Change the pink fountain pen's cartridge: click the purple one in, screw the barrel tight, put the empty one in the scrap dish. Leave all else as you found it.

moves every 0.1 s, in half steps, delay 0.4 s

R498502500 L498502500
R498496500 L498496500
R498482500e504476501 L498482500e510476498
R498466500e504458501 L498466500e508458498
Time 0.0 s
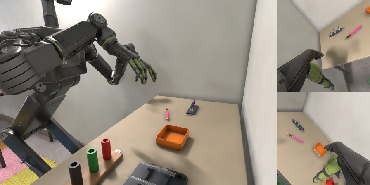C516 R489525391500600500597500475096t515488623i521606624m504606625r487607622l472604602e424509339 L507546495500600500403500525096t515512623i521394624m504394625r487393622l472396602e449552544

R498454500e504446501 L498454500e509448496
R498450500e506446501 L498450500e515448495
R498452500e506448501 L498452500e515450495
R498458500e504452501 L498458500e512452498
R498470500e500458500 L498470500e502458500
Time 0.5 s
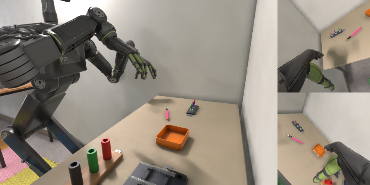C516 R489518391500600500597500475096t515488623i521606624m504606625r487607622l472604602e425502339 L507539495500600500403500525096t515512623i521394624m504394625r487393622l472396602e450545544

R498486500e500472500 L498486500e498472500
hold
hold
hold
hold
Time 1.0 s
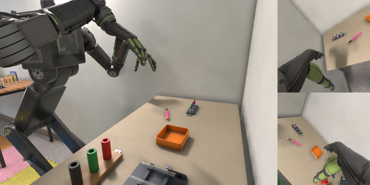C516 R489507391500600500597500475096t515488623i521606624m504606625r487607622l472604602e424492339 L507529495500600500403500525096t515512623i521394624m504394625r487393622l472396602e449535544

B500499499
B500494491
B501483475
B501472457
B500463445
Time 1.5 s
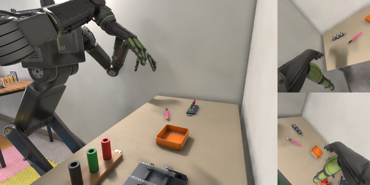C516 R489508391500600500597500475096t515488623i521606624m504606625r487607622l472604602e424492339 L507529495500600500403500525096t515512623i521394624m504394625r487393622l472396602e449535544

B500459440
L496500499 B500461443
B500470454
B500481471
hold
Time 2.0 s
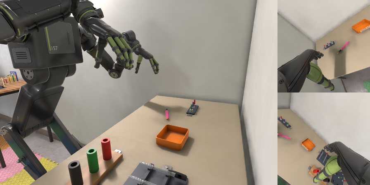C516 R472508360500600500591500460096t515488623i521606624m504606625r487607622l472604602e400492320 L507529460500600500408500540096t515512623i521394624m504394625r487393622l472396602e458535518

hold
hold
hold
hold
hold
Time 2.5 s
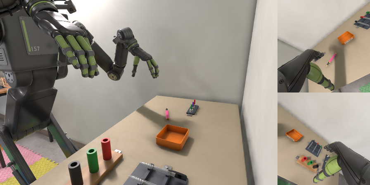C516 R460508345500600500587500451096t515488623i521606624m504606625r487607622l472604602e386492311 L504529441500600501412500548096t515512623i521394624m504394625r487393622l472396602e460535503

hold
hold
hold
hold
Ri499500500m500490500r500497501
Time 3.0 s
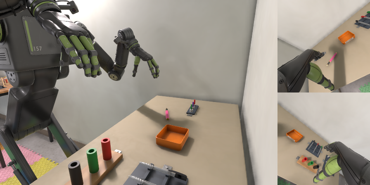C516 R460508345500600500587500451096t515488623i521606624m504606625r487607622l472604602e385492311 L504529440500600500412500548096t515512623i521394624m504394625r487393622l472396602e460535503

Ri497500500m500466493r500476499l501488505
Ri495500500m501445471r501442481l504457504
Ri495500500m502451457r502440455l507437480
Rm502473462r503462450l506450456
Rm501492480r501489468l503478458
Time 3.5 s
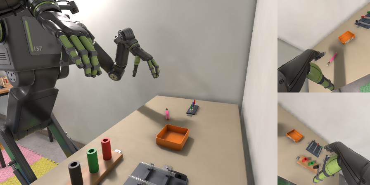C516 R461508345500600500587500451096t515488623i521606624m504600625r488605622l472604602e385492311 L504529441500600500412500548096t515512623i521394624m504394625r487393622l472396602e460535503

Rm501497492r501499489l500498476
Rm500500494l500501494
Rr500500498l501500498
Rr500501495l500501498
Lm500503500
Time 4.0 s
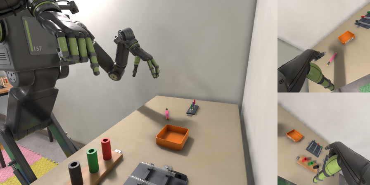C516 R461508345500600500587500451072t515488623i515605624m506543579r490539571l479538564e385492311 L504529441500600500412500548096t515512623i521394624m504394625r487393622l472396602e460535503

Rr500500498l500500499 Li498500500m500520498r500513502l500503502
Rl500500499 Li496500500m500547483r501546492l502524507
Li495500500m502556459r502561468l506556494
Lm502539454r502549450l507561465
Li498500500m502515467r502522458l504538454
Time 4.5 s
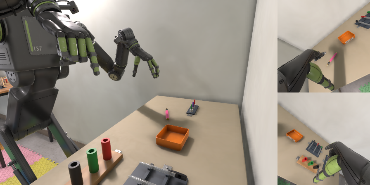C516 R461508345500600500587500451072t515488623i515605624m506544574r490540566l478539560e385492311 L504529441500600500412500548096t515512623i521394624m504400625r487396622l472396603e460535503

Ll501509465
Ll500500488
Lr500500495l501499495
Lr500499495
hold
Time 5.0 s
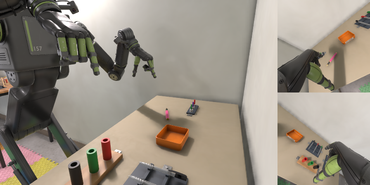C516 R461508345500600500587500451072t515488623i515605624m506544574r490540567l478539560e385492311 L504529441500600500412500548072t515512623i516395624m506456575r490461572l478462565e460535503

hold
R500502502510498500500t500505502i500490502 L512510498500494500500t500495501i500505501
R505504505522496499500t500512501i500483498 L527520494500488498500t500488501i500511501
R510506508539494500500i500484497 L546534486502482498500t500487501i500513501
R515506511553492499500t500511499i500487488 L560548483505476497500t500488498i500513494
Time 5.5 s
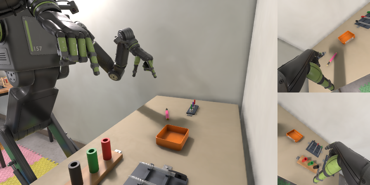C516 R461508345500600500587500451072t515488623i515605624m506544574r490540567l478539560e385492311 L504529441500600500412500548072t515512623i515395624m506456575r490460566l479461560e460535503

R515506513564492501500t500510494i500495493 L565558478511474496500t500490493i500513487
R515506513568496502500t500512487i500496492 L562566475515474495500t500488485i500506492
R515504513568500504500t500505493i500498495r500501499 L555576470523474495500t500497494i500504492
R515504513567502508500t499503493 L546584466531476493500t500497493i500502495
R515502513566504511500t500502499i500498500 L530578459537484490500t500498498i500503498
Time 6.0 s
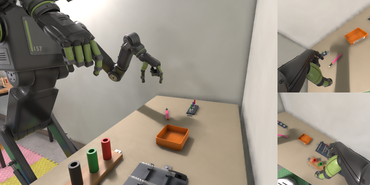C516 R464508349498593538590518460044t515504623i515583616m506544574r490540567l478539560e380497311 L517539437501600505405499532044t515494622i516415619m506456575r490460566l479461560e462536497

R515504513568506512500t500508498i501494500m500500498r500500498l501500498 L518570457539490490500t500492496i500505499m500500498r500499498l500500498
R513504512568508514500t500502499i500498499m500499500r500499500l501500500 L507550464531496491500t500499497i500500499m500500499r500499500l500500499
R513504512567510516500t500505499i500496498m500500499r500500499l500500499 L501530475522500495500m500500501
R513502514563510519500t501507499i501494498m500500497r500500497l500500498 L500514490512500498500m500500501r500500501l500500501
R513502514564510521500t500498497i500504500m500500501r500500501l500500501
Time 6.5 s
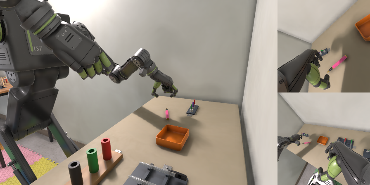C516 R468508354494551586587545479033t515513613i515579612m506544574r490541565l478539559e379506314 L529559428504594533401499514032t516486611i516421612m506456574r490460566l479461560e465536480

R515504511564512521500 L498502502
R515504511562514524500r500500502
R514504509561514526500r500500501
R512504510561514528500
R514506507561514528500
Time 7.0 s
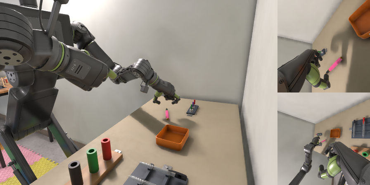C516 R472506357498498600577564503027t515518611i516576610m506543573r490540565l479539558e380515319 L529562425506590543401500513033t516486609i516420610m506456574r490459566l479461560e466535475

R514506509562514530500
R514504507562514530500
R514504507562516532500
R514506507560516534500
R514506507560516534500
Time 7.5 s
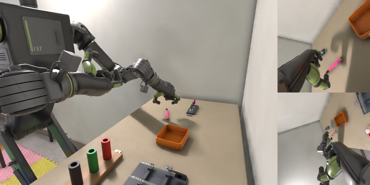C516 R477505358521442579560571537033t515514609i516581610m506543574r490540566l479539560e377529328 L529562425506590543401500513033t516486609i516420610m506456574r490459566l479461560e466535475

R515508505558516535500
R516510507559516537500
R513510505559516537500
R513510505559516537500
R513510505559518538500
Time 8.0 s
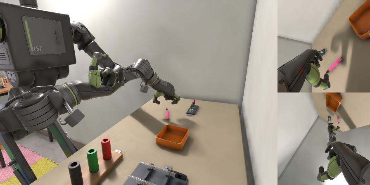C516 R483505357552421532547558567033t515514609i516581610m506543574r490540566l479539560e370538337 L529562425506590543401500513033t516486609i516420610m506456574r490459566l479461560e466535475

R513512503557518539500
R515514503557518539500
R515512503555520539500
R513514501556520541500
R513516501556520541500
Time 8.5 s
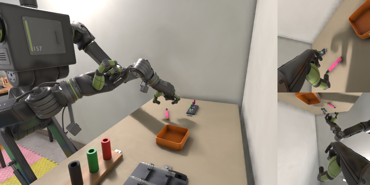C516 R488508356578441482543531585033t515514609i516581610m506543574r490540566l479539560e364540339 L529562425506590543401500513033t516486609i516420610m506456574r490459566l479461560e466535475

R513518501554520542500
R513518503550520543500
R513518503550522544500
R513518503550522544500
R511518506548522545500
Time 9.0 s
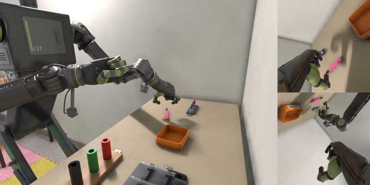C516 R493513355585491448552503585033t515514609i516581610m506543574r490540566l479539560e372530329 L529562425506590543401500513033t516486609i516420610m506456574r490459566l479461560e466535475

R511518504546522545500
R511518506547524547500
R511518506545524548500
R509518506543524550500
R509518504544524552500
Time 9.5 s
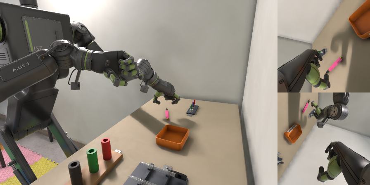C516 R496520356565549442570492571033t515514609i516581610m506543574r490540566l479539560e389524329 L529562425506590543401500513033t516486609i516420610m506456574r490459566l479461560e466535475

R509520506542524552500
R510520508540524553500
R508518509536522552500
R508516507531518549500e559446526
R503514505524514538500e546446513 L498500500
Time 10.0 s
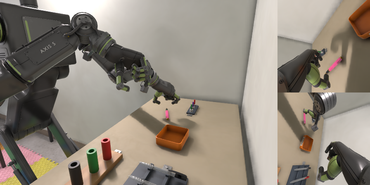C516 R497526358525588459584501554033t515514609i516581610m506543574r490540566l479539560e404519334 L529562425506590543401500513033t516486609i516420610m506456574r490459566l479461560e466535475

R500510502516510525500e528460506
hold
hold
R498502500500500500500
hold
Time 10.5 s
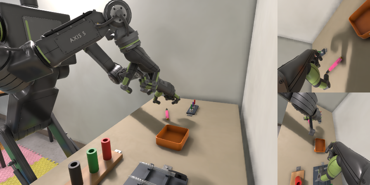C516 R498531361478597488587525543033t515514609i516581610m506543574r490540566l479539560e420506341 L529562425505590543401500513033t516486609i516420610m506456574r490459566l479461560e466535475

hold
hold
hold
hold
R496502499 L496502501
